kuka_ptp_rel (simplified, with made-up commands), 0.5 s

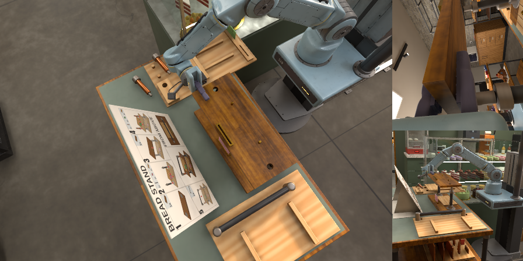R joints 13 54 -3 82 -53 -130 1, 637 40 190, -4 100 0, -1 0 -100, 14. Torso joints 522. Base. Camera 799 329 853, -11 -30 -95, -87 49 -5

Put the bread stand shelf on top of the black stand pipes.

PTP_REL {A1 0.26, A2 -0.39, A3 0.22, A4 2.05, A5 -0.44, A6 -1.01, A7 -0.88}
GRIP(0.0)
